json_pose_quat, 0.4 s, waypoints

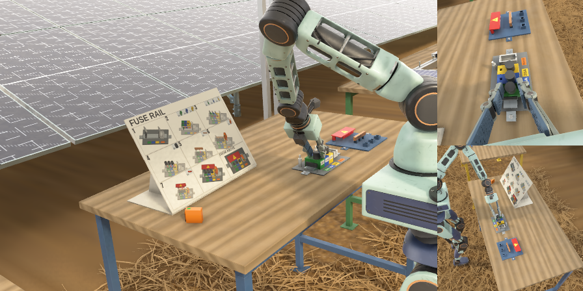R 464 -239 913, 12 -65 -75, -98 -19 0, 32. Base. Camera -370 1098 1491, 65 -69 -32, -74 -66 -8
{"arm": {"position": [0.464, -0.239, 0.913], "rotation": [0.225, 0.722, -0.596, 0.271], "gripper": 0.032}, "base": [0.000, 0.000, 0.000]}

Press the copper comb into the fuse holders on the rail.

{"arm": {"position": [0.464, -0.239, 0.920], "rotation": [0.224, 0.722, -0.596, 0.270]}}
